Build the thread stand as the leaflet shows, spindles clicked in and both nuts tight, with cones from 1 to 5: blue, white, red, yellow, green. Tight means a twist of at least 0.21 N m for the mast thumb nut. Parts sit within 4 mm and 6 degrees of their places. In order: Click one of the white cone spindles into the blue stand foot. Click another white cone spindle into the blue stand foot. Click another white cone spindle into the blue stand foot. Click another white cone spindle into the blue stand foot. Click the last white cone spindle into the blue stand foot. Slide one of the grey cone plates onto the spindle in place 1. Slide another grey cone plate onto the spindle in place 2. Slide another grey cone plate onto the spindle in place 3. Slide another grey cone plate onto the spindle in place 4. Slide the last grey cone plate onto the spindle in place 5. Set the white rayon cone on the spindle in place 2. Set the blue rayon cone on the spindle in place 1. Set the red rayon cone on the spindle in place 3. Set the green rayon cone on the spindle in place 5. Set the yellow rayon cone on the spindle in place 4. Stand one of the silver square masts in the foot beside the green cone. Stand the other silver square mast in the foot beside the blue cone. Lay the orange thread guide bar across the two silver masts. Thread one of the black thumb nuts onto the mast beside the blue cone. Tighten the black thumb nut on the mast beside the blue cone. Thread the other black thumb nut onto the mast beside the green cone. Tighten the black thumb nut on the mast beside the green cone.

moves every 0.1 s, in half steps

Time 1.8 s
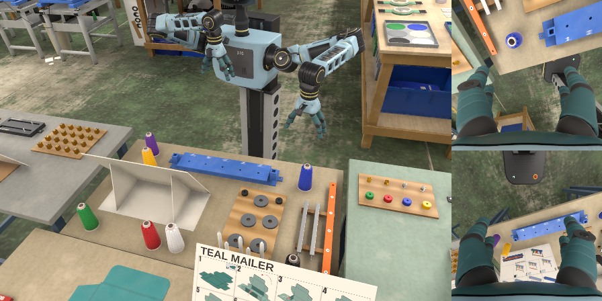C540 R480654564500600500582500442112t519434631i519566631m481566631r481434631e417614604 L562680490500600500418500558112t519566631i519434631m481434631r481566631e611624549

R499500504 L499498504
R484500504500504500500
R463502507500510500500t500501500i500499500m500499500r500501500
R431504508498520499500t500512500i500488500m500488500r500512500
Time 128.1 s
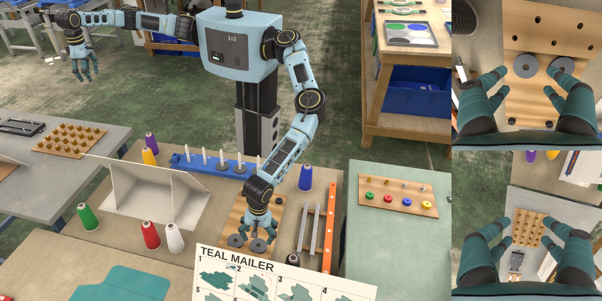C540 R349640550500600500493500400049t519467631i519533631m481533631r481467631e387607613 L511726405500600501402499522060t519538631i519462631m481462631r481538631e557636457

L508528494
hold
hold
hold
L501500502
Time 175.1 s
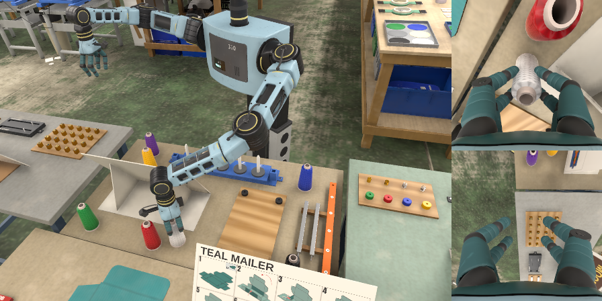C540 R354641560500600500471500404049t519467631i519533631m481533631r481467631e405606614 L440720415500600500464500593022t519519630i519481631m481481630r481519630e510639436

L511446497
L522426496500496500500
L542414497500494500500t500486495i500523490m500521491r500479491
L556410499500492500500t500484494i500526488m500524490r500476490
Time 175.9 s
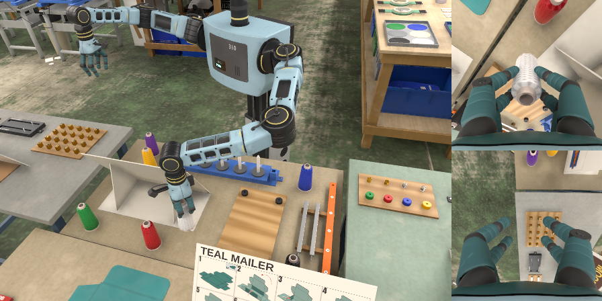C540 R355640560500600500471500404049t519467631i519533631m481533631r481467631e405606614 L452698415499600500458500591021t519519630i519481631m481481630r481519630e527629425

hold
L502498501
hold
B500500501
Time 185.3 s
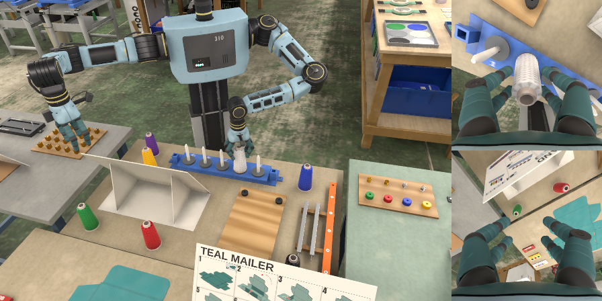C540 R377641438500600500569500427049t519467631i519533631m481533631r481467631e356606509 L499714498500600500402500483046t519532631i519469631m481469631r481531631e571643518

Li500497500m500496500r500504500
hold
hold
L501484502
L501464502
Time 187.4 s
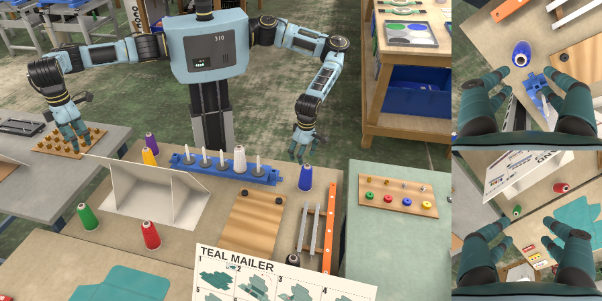C540 R378640438500600500569500427049t519467631i519533631m481533631r481467631e356606509 L560701475499600500430499429051t519533631i519466631m481467631r481534631e594628541

L548524492499488498500
L524526496
L506520500
hold
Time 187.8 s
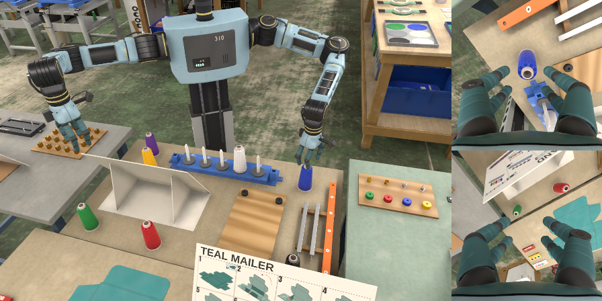C540 R377640438500600500569500427049t519467631i519533631m481533631r481467631e356606509 L564706474500600500432500426051t519533631i519466631m481467631r481534631e594629541

hold
hold
hold
L501510502
L499524502
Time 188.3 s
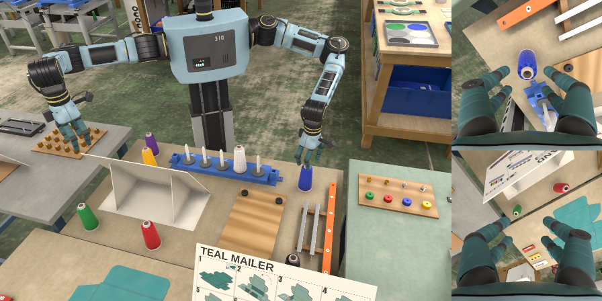C540 R377640438500600500569500427049t519467631i519533631m481533631r481467631e356606509 L564706474500600500432500426051t519533631i519466631m481467631r481534631e594629541

L499544502
L498556501
L499560502
L499558502e489516487
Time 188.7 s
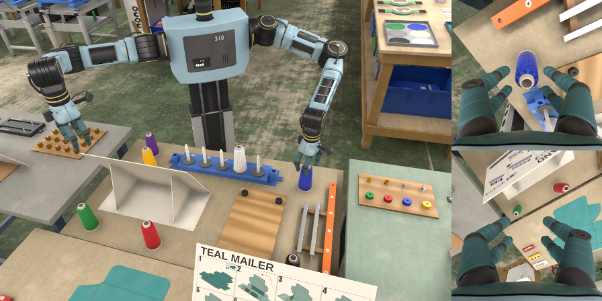C540 R377640438500600500569500427049t519467631i519533631m481533631r481467631e356606509 L564715474500600501432500426051t519533631i519466631m481467631r481534631e593633540

L501546502
L501532502t500495500i500505500m500505500r500495500
hold
Li500505500
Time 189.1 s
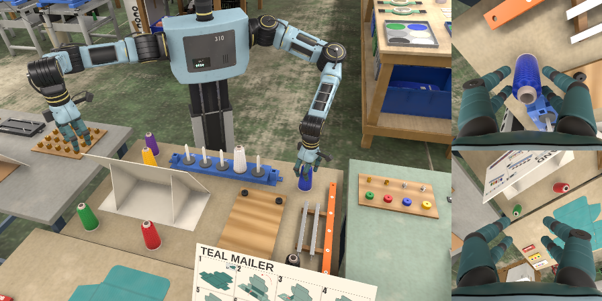C540 R377640438500600500569500427049t519467631i519533631m481533631r481467631e356606509 L564721474500600500432500426045t519530631i519469631m481469631r481531631e591635538

Lt500496500i500505500m500504500r500495500
L499500502t500496500i500505500m500504500r500495500
Lt500496500i500505500m500504500
Lt500496500i500505500m500504500r500496500
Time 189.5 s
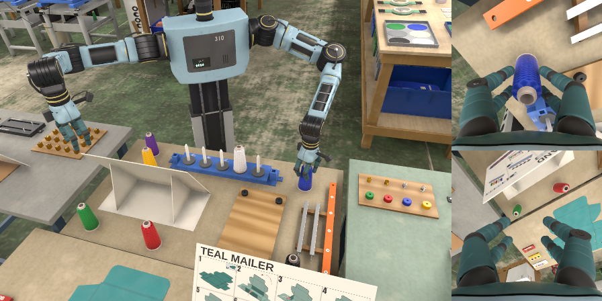C540 R377640438500600500569500427049t519467631i519533631m481533631r481467631e356606509 L564722474500600500432500426035t519526631i519474631m481473631r481526631e591635538

Lt500496500i500505500m500504500r500496500
Lt500496500i500505500m500504500r500496500
Lt500496500i500505500m500504500r500496500
Lt500496501i500505500m500504501r500496501
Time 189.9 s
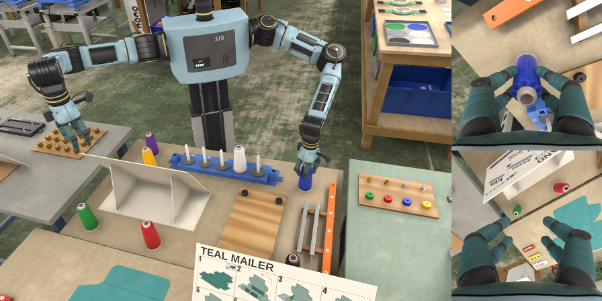C540 R377640438500600500569500427049t519467631i519533631m481533631r481467631e356606509 L564722474500600500432500426026t519521631i519479632m481478631r481522631e591635538

Lt500501500i500500499m500499500r500499500
Lt500494498i500511496m500510497r500490497
Lt500487495i500522491m500521492r500479492
Lt500484494i500526489m500525490r500476490
Lt500488495i500520492m500518493r500481492
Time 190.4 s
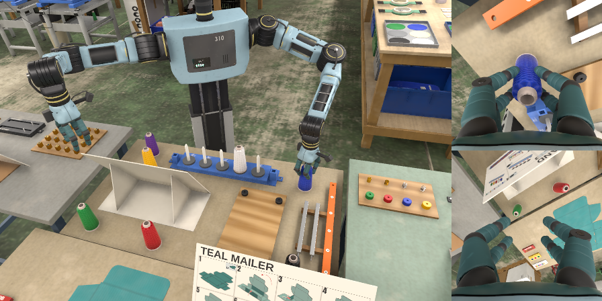C540 R377640438500600500569500427049t519467631i519533631m481533631r481467631e356606509 L564722474500600500432500426021t519519630i519482630m481481630r481520631e591635538

Lt499489496
hold
hold
hold
L501486502
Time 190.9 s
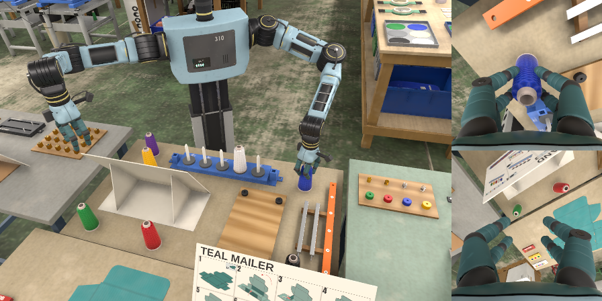C540 R377640438500600500569500427049t519467631i519533631m481533631r481467631e356606509 L564722474500600500432500426021t519519630i519482630m481481630r481520630e591635538

L501474504
L497454505
L488440507
L467428514500504500500t500487495i500521491m500520491r500479491
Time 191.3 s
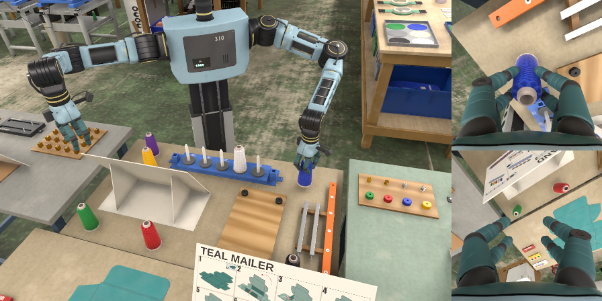C540 R378640438500600500569500427049t519467631i519533631m481533631r481467631e356606509 L563714474500600500432500426021t519519630i519482630m481481630r481520630e593632540

L447424519500506500500t500485494i500524489m500523490r500476489
L426426528500506500500t500484493i500527487m500525488r500473487
L411426530500506500500r500474488
L403428536502506501500m500525488
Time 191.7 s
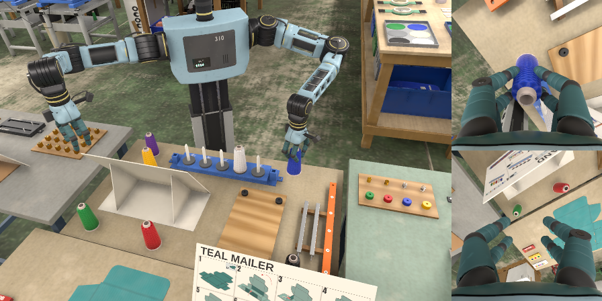C540 R377640438500600500569500427049t519467631i519533631m481533631r481467631e356606509 L550701479500600499430499429020t520518629i519482630m481481630r481519630e594629540

L399430537502508501500t499485494
L398434541502508501500
L396440540502508501500
L397448545502508501500
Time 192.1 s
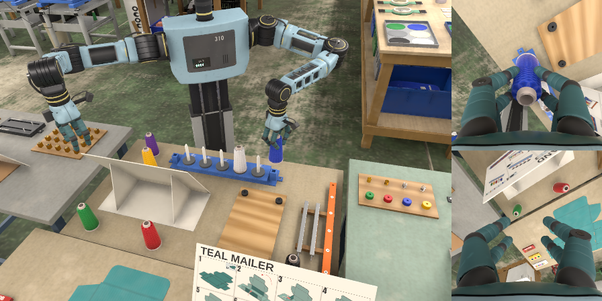C540 R377640438500600500569500427049t519467631i519533631m481533631r481467631e356606509 L533690485501600499426500432020t519518629i519482630m481481630r481519630e592628535

L403460546502508501500e468498448
L421480541e472500457
L444500532499506502500
L468514520
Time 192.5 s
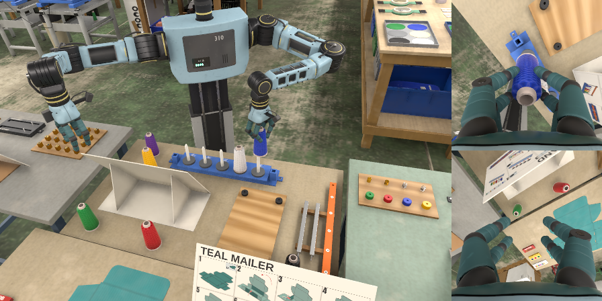C540 R377641438500600500569500427049t519467631i519533631m481533631r481467631e356606509 L519687491501600499424500435020t519518629i519482630m481481630r481519630e587628528

L487518511
L497514505
hold
hold
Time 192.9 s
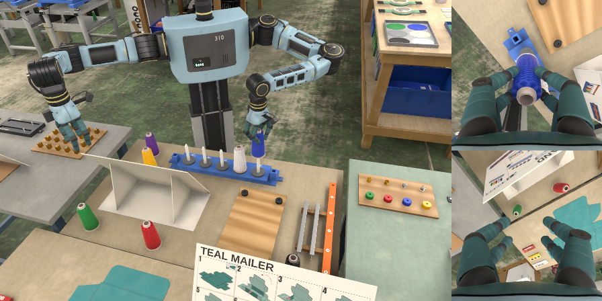C540 R377641438500600500569500427049t519467631i519533631m481533631r481467631e356606509 L518689492500600499424500436020t519518629i519482630m481481630r481519630e586629527

hold
L503504503501500498500
L503510503
L503524503499500496500
L504536501
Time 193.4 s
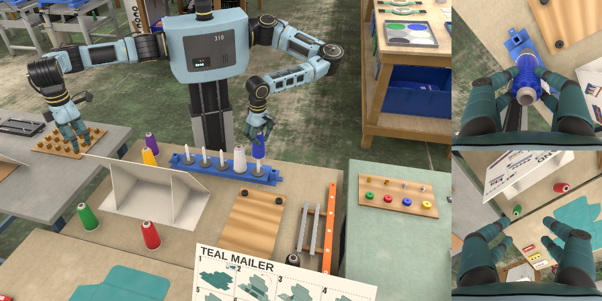C540 R377641438500600500569500427049t519467631i519533631m481533631r481467631e356606509 L518692492502600500424501436020t519518629i519482630m481481630r481519630e586630527

L504554501
L501566502
L501576504498500499500
L501578504
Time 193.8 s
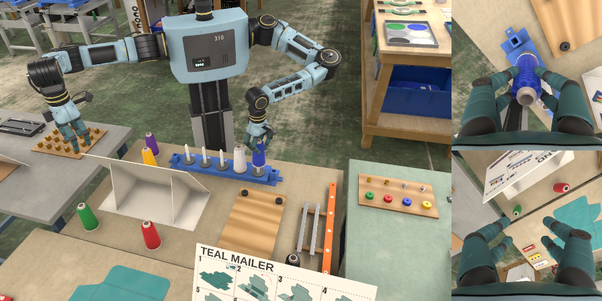C540 R377641438500600500569500427049t519467631i519533631m481533631r481467631e356606509 L518704492502600500424502436020t519518629i519482630m481481630r481519630e584635527

L503568503
L501554502
L501536502
L501522502t499489496i500521492m500520492r500480492
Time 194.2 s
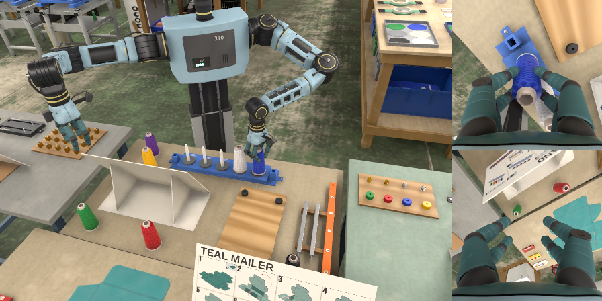C540 R377641438500600500569500427049t519467631i519533631m481533631r481467631e356606509 L518713492503600499424501436020t519518630i519482630m481481630r481519630e583639527

Lt500496499i500507498m500507498r500493498
Lt500501500i500499500m500499500r500501500
Lt500503500i500497500m500497500r500503500
Lt500505500i500495500m500495500r500505500
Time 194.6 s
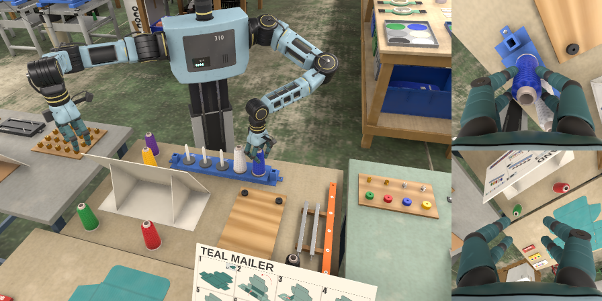C540 R377641438500600500569500427049t519467631i519533631m481533631r481467631e356606509 L519714492502600499424501436025t519521630i519479631m481479630r481522630e583639527

Lt499512500i500487499m500489500r500511500
Lt499514501i500486500m500487501r500513501
Lt499508501i500491500m500492501r500508501
Lt500502501i500497501r500503501
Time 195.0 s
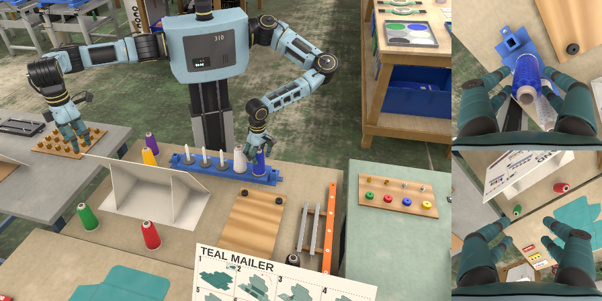C540 R377641438500600500569500427049t519467631i519533631m481533631r481467631e356606509 L518714492502600499424501436050t519533631i519467631m481467631r481533631e583639527

Li500501500
Rt500499500i500501500m500501500r500499500 L501496502i500501500m500501500r500499500
L501478502
L503454503
L508428500
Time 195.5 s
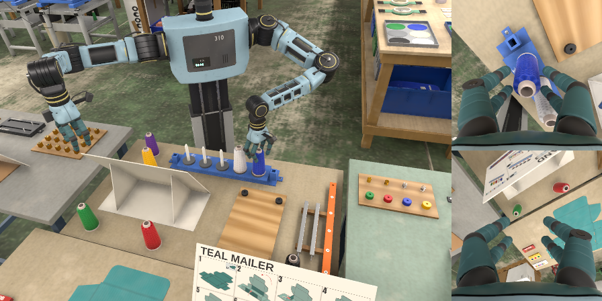C540 R377641438500600500569500427051t519467631i519533631m481533631r481467631e356606509 L519709492502600499424501435048t519532631i519468631m481468631r481532631e583638528

L516414500499498502500
L538410498499496502500
L565414499499494502500
L591420500502492501500
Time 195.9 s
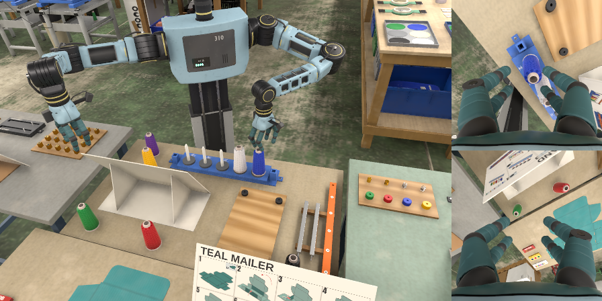C540 R377641438500600500569500427051t519467631i519533631m481533631r481467631e356606509 L526694491501600498425500434048t519532631i519468631m481468631r481532631e589631531

L609424503502492501500
L617428505502490501500
L620430508502492501500
L622432508502492501500
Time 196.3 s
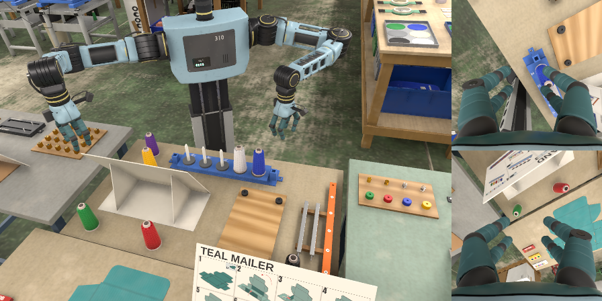C540 R377640438500600500569500427051t519467631i519533631m481533631r481467631e356606509 L545681492501600498429499430048t519532631i519468631m481468631r481532631e597623546

L622432508502492499500
L624434511502492499500
L623434513502492499500
L625436513500492500500
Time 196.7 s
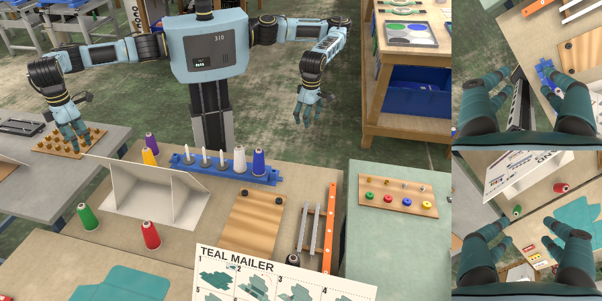C540 R377640438500600500569500427051t519467631i519533631m481533631r481467631e356606509 L566670493501600499432500427048t519532631i519468631m481468631r481532631e601617561

L624438515500492500500
L626442515500494500500
L626446517502494499500
L628452518502494499500
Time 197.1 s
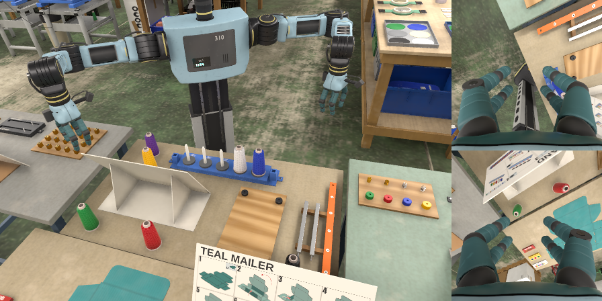C540 R378640438500600500569500427051t519467631i519533631m481533631r481467631e356606509 L588660496500600500435500424048t519532631i519468631m481468631r481532631e601613570

L625460521
L610470521500496500500
L590478520
L557488513501498498500
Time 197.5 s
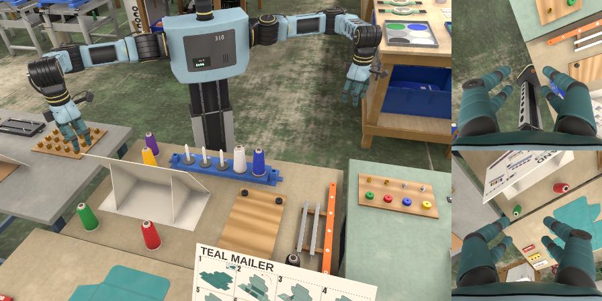C540 R378640438500600500569500427051t519467631i519533631m481533631r481467631e356606509 L606655499499600500437499423048t519532631i519468631m481468631r481532631e600612574

hold
hold
hold
hold
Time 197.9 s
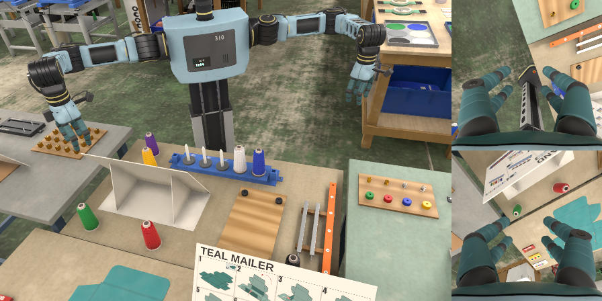C540 R378640438500600500569500427051t519467631i519533631m481533631r481467631e356606509 L608655499500600500437500422048t519532631i519468631m481468631r481532631e600612574

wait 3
R499498504
hold
hold
R502502501500498500500
R509510488499492502500
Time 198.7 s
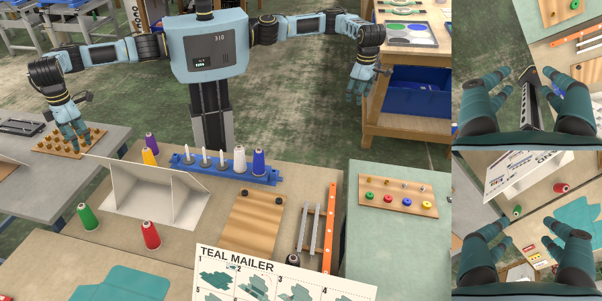C540 R378640438500600500569500427051t519467631i519533631m481533631r481467631e356606509 L608655499500600500437500422048t519532631i519468631m481468631r481532631e600612574

R528530466498480506500
R554556440497464510500e534504443
R583588421497448510500e550518422
R610622414498436506500e563536411
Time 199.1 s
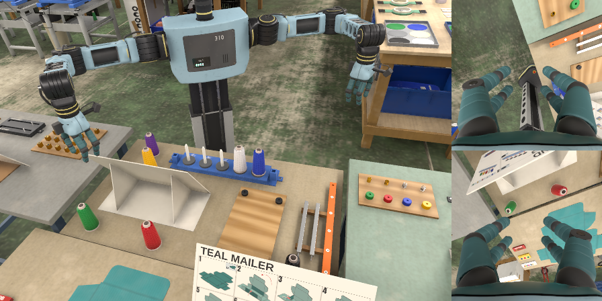C540 R385649430496600499581503441051t519467631i519533631m481533631r481466631e361606501 L608655499500600500437500422048t519532631i519468631m481468631r481532631e600612574

R632652424499430502500e574554410
R641666445501430496500e577570421 Le501506498
R634662472502438492500e569578442
R612634493503450490500e559570458
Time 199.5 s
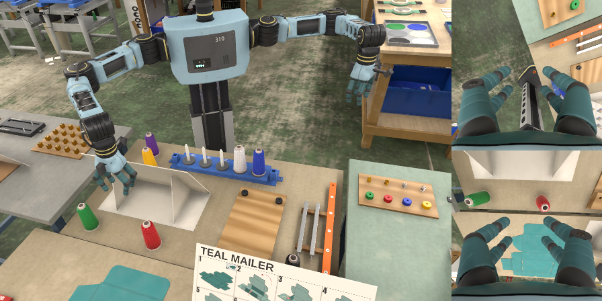C540 R408675418496600500597504477051t519467631i519534631m481534631r481466631e374617487 L608655499500600500437500422048t519532631i519468631m481468631r481532631e600613574

R576592504500468492500e537550479
R538548504
R514516504 L497498503
R501502502499498498500
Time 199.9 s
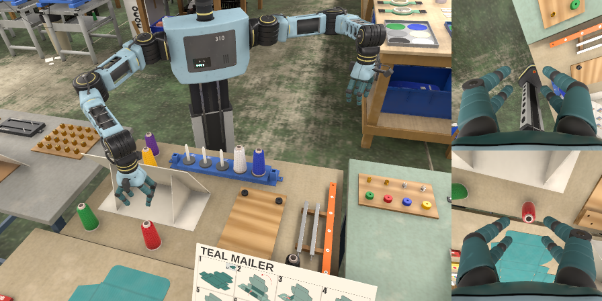C540 R418687418499600500600501491051t519467631i519534631m481534631r481466631e379623484 L608655499500600500437500422048t519532631i519468631m481468631r481532631e600612574

R499500502
hold
R500502500
R501518496
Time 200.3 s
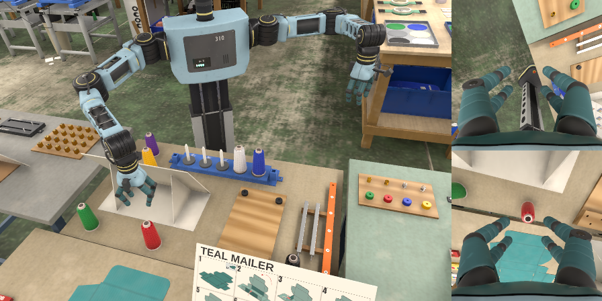C540 R418687418500600500600500491051t519467631i519534631m481534631r481466631e379623484 L608655499500600500437500422048t519532631i519468631m481468631r481532631e600613574

R501536488
R501558482
R502568478
R501568482
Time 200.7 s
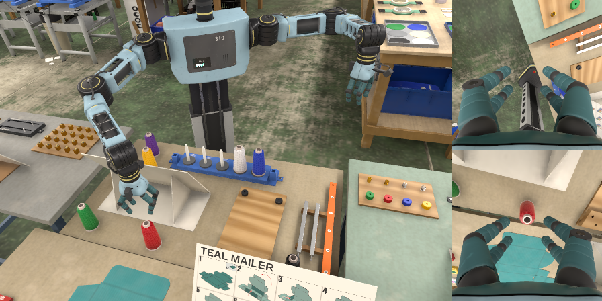C540 R418696415500600501600500491051t519467631i519534631m481534631r481466631e383627482 L608655499500600500437500422048t519532631i519468631m481468631r481532631e600613574

R502560486
R500546494
R499530498
R498516501498500499500
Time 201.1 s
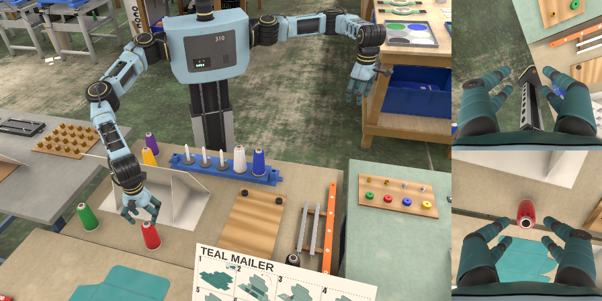C540 R419705413500600501600500491051t519467631i519534631m481534631r481466631e387631481 L608655499500600500437500422048t519532631i519468631m481468631r481532631e600612574

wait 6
R498498501
hold
hold
hold
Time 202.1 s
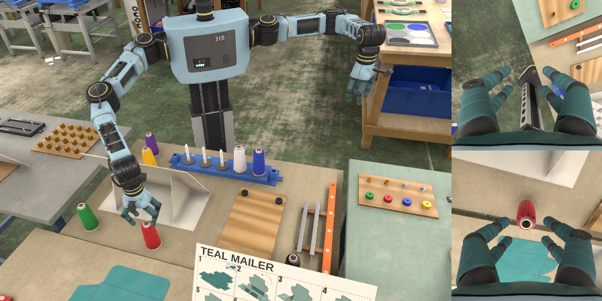C540 R419706413500600500600500491051t519467631i519534631m481534631r481466631e387631481 L608655499500600500437500422048t519532631i519468631m481468631r481532631e600612574

R497512503
R497526503
R497544503
R499554504
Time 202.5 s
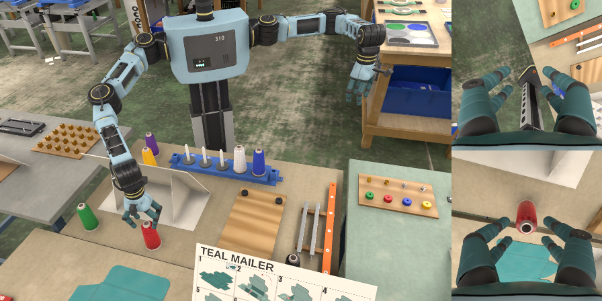C540 R418711413500600500600500491051t519467631i519534631m481534631r481466631e389633481 L608655499500600500437500422048t519532631i519468631m481468631r481532631e600612574

R499560502
R499558504
R498546501
R497532503t500505500i500495500m500495500r500505500
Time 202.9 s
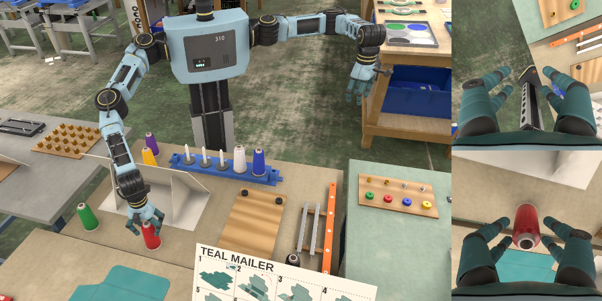C540 R418720413500600500600500491051t519467631i519533631m481534631r481466631e393637481 L608655499500600500437500422048t519532631i519468631m481468631r481532631e600612574

R498516501
Rt500505500i500495500m500495500r500505500
Rt500505500i500495500m500495500r500505500
Rt500505500i500495500m500495500r500505500
